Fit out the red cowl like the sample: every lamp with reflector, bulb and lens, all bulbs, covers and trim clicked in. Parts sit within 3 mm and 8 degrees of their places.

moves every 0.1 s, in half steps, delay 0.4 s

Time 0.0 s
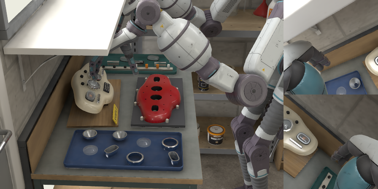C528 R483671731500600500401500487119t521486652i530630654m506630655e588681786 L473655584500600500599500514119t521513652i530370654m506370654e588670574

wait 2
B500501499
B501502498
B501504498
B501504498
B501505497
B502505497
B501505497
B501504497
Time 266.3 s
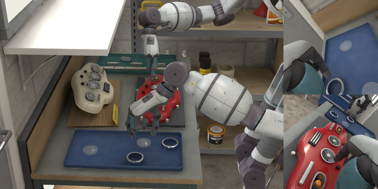C528 R509706691500600500494500400086t521486652i522630653m509554592e601663776 L497702558500600499596500528033t521479653i522406655m508446593e623679518

R505492574500536500500t500510500
R503492578500538500500t500505500i500493500
R503492578500538500500t500504500
R503494578500538500500t500504500
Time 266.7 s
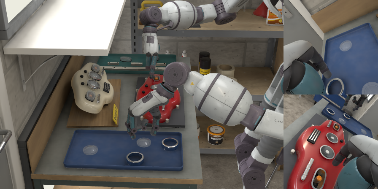C528 R509705695500600500486500401064t522500653i522614654m509554592e604662779 L497702557500600499596500528033t521479653i522406655m508446593e624679518

R503496578500538500500
R503498578502538500500i500495500e556472526
R503498576502538502500t500499500i500499500
R503500574500538502500t500501500
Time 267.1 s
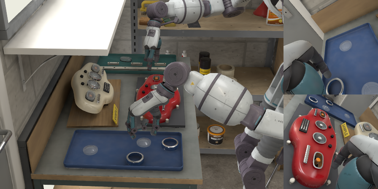C528 R510703711500600500460500408051t522508653i522605654m509554592e617655787 L497702558500600499596500528033t521479653i522406655m508446593e624679518

R503500576500538500500
R503504576502538500500
R503506572502538500500
R503510568502538500500e542498499
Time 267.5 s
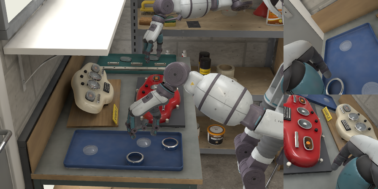C528 R511702728500600500436500423046t522511653i522602654m509554592e628649793 L497702558500600499596500528033t521479653i522406655m508446593e624679518

R503516570502538500500
R503522572502538500500
R503526574502538500500
R503532574502538500500
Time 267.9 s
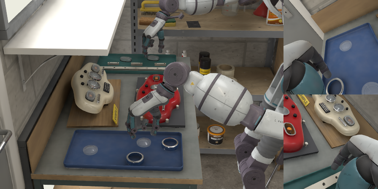C528 R511703743500600500417500444046t522512653i522603654m509554592e638643796 L497702558500600499596500528033t521479653i522406655m508446593e624679518

R501536570502538500500
R502538564502536500500
R503532550502530500500
R502524536502522500500
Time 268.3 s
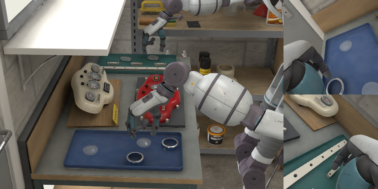C528 R512706759500600500405500469046t522512653i522603654m509554592e646645794 L497702558500600499596500528033t521479653i522406655m508446593e623679518

R501514520502512500500
hold
hold
R500500498500500500500
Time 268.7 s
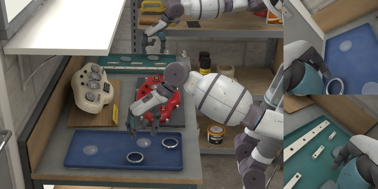C528 R512714772500600500400500494046t522512653i522603654m509554592e651651789 L497702558500600499596500528033t521479653i522406655m508446593e623679518

hold
R500502500500502500500
R500502500500508500500
R498502500500516500500
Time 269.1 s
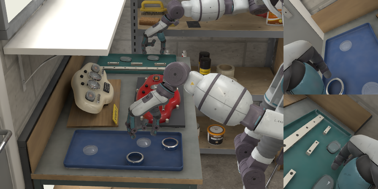C528 R512715775500600500400500499046t522512653i522603654m509554592e651653788 L497702558500600499596500528033t521479653i522406655m508446593e623679518

R498504500500524500500
R498506500500530500500
R500508500500534500500
R500510500502530500500
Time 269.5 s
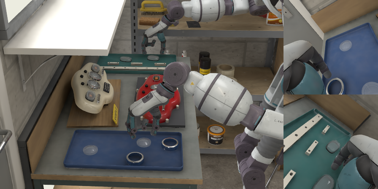C528 R512715775500600500400500503046t522512653i522603654m509554592e652654787 L497702558500600499596500528033t521479653i522406655m508446593e623679518

R500516500502522500500
R500522500502512500500
R500528500
R500528500
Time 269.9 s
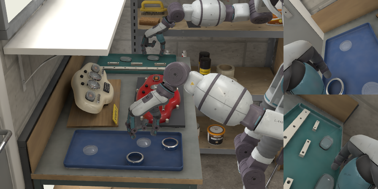C528 R512717775500600500404500527046t522512653i522603654m509554592e652665777 L497702558500600499596500528033t521479653i522406655m508446593e623679518

R500516500500500500500
hold
hold
Ri500501501
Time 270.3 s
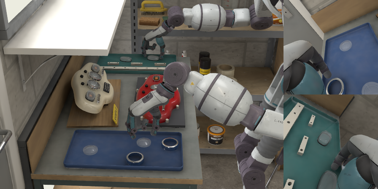C528 R512722775500600500405500532046t522512653i522603654m509554592e652668774 L497702558500600499596500528033t521479653i522406655m508446593e623679518

Rt500503500i500497501
Rt500505500i500495500
Rt500505500
Rt500505500
Ri500495500
Ri500495500
Rt500505500
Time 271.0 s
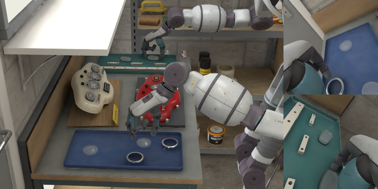C528 R512722775499600500405499532044t521513653i521601655m509554592e652669773 L497702557500600499596500528033t521479653i522406655m508446593e623679518

Ri500495500
hold
Rt500505500i500495500
Rt501502500i501498500
Rt500505500i501494500m500500497
Rm500499496
Rm500500496
Rt500506499i501494499m500500496
hold
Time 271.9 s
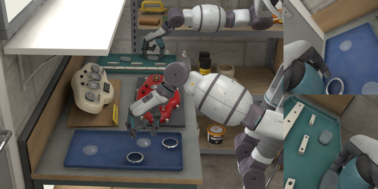C528 R512722775499600500405499532040t521516654i521599655m509554592e652668773 L497702557500600499596500528033t521479653i522406655m508446593e623679518

Rm500500496
hold
Rm500500497
hold
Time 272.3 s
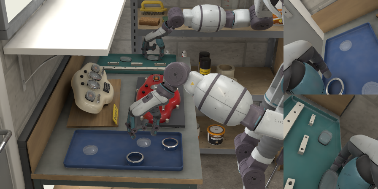C528 R512722775499600500405499532039t521517653i521598654m509554587e652669773 L497702557500600499596500528033t521479653i522406655m508446593e623679518

hold
hold
hold
R500500500
R500494500
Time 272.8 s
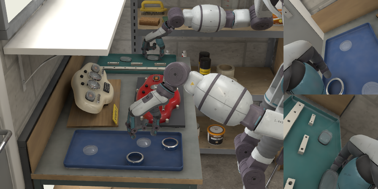C528 R512722775499600500405499532039t521517653i521598654m509554582e652669773 L497702557500600499596500528033t521479653i522406655m508446593e623679518

R500486500
R500480500
R502478500
R500478500
R500480500
R500488500
hold
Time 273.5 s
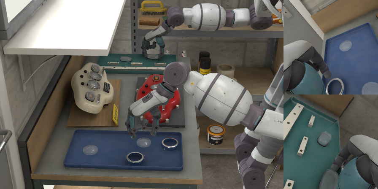C528 R512719775500600500405500532038t521517653i521598654m509554582e652667774 L497702558500600499596500528033t521479653i522406655m508446593e623679518

R500500500
hold
hold
R500482496500494500500
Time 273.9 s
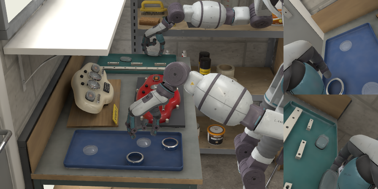C528 R512716775500600500405500532038t521517653i521598654m509554582e652667775 L497702558500600499596500528033t521479653i522406655m508446593e623679518

R501460488500488500500
R498440466500482500500t501505500m500501499
R500438444500476500500
R498454436500470500500
R498478434498466498500
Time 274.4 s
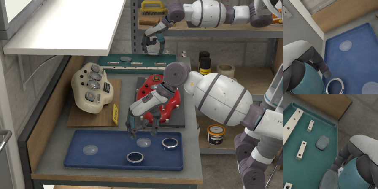C528 R512713774500600500404500529038t521517653i521598654m509554582e652666776 L497702558500600499596500528033t521479653i522406655m508446593e623679518

R499494420498464498500
R498498402498464500500
R497502392498464500500
R497500388498464500500e466512494
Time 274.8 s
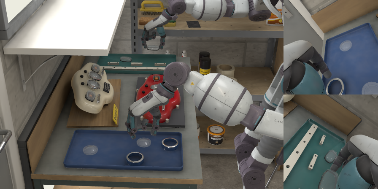C528 R512703763499600501401499512039t522517653i521598654m509555582e650660782 L497702557500600499596500528033t521479653i522406655m508446593e623679518

R497500390498466500500
R499500388498466500500
R499502390498464500500
R497500390498464500500
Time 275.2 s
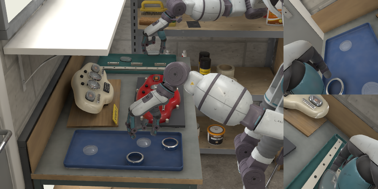C528 R511702740500600501402500482039t522517653i521598654m509555582e644659784 L497702558500600499596500528033t521479653i522406655m508446593e623679518

R497498390498464500500
R497500390498464500500
R497500390498466500500
R497500390498466500500e439534460
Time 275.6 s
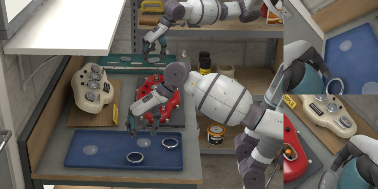C528 R511702720500600501408500461039t522517653i521598654m509555582e637661783 L497702558500600499596500528033t521479653i522406655m508446593e623679519

R499500390498464500500e435534456
R499500390498464500500e433532451
R497498390498466500500
R497498390498466498500
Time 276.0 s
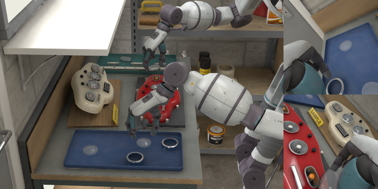C528 R511702696500600501421500439039t522517653i521598654m509555582e624666778 L497702558500600499596500528033t521479653i522406655m508446593e623679518

R497500392498466498500
R497500392500466500500
R499498392500466500500
R499498390498464500500
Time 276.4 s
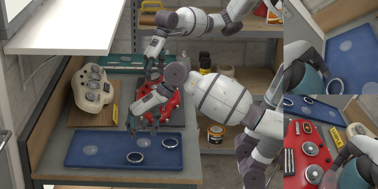C528 R510702670500600500441500419039t522517653i521598654m509555582e606675765 L497702558500600499596500528033t521479653i522406655m508446593e623679518

R497500390498464500500
R499502392498466500500e435512422
R498504402498468500500e443510426
R499512418498472500500e454506437
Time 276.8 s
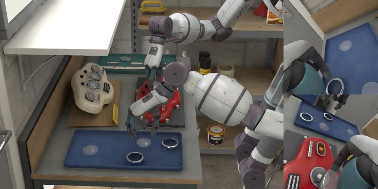C528 R510702651500600501460501408039t522517653i521598654m509555582e594678755 L497702558500600499596500528033t521479653i522406655m508446593e623679518

R500522446500480500500
R500526472500488500500
R499518490
R500508498
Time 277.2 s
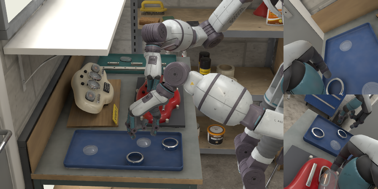C528 R510704627500600500486500401039t522517653i521598654m509555582e578680737 L497703557500600499596500528033t521479653i522406655m508446593e623679518

hold
hold
hold
hold
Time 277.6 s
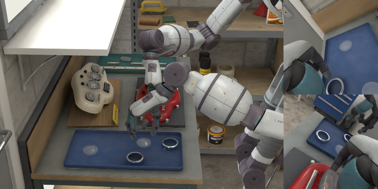C528 R510708623500600501492501400039t522517653i521598654m509555582e576680733 L497702558500600499596500528033t521479653i522406655m508446593e623679518

hold
R500498502
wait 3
R500504498
R500508496
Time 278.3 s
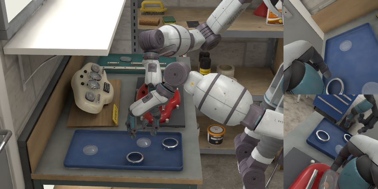C528 R510708623500600500491500400039t522517653i521598654m509555582e576680734 L497702558500600499596500528033t521479653i522406655m508446593e623679518

R500510498
R500508500
R500510500
R500512500
R500510500
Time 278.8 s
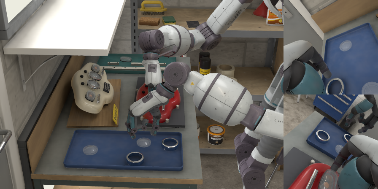C528 R510708623500600500491500400039t522517653i521598654m509555582e577681733 L497702558500600499596500528033t521479653i522406655m508446593e623679518

R500508500
hold
hold
hold
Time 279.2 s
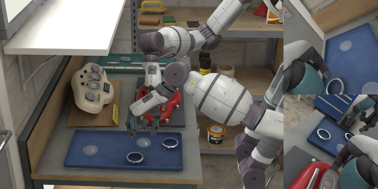C528 R510710623500600500492500400039t522517653i521598654m509555582e577681733 L497702558500600499596500528033t521479653i522406655m508446593e623679518

Rt501503500i500497500
R500500500t500499500i500499500
Ri500501500
Rt500499500
Rt500499500i500501500
Rt500499500i500502500
Rt500496500i500504500
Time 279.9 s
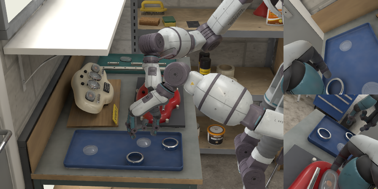C528 R510711623500600500491500400040t522516653i521598654m509555582e578681733 L497702558500600499596500528033t521479653i522406655m508446593e623679518

Rt500497500
Rm500499505
Rm500500507
Rm500500507
R500498500m500500506
R500492500
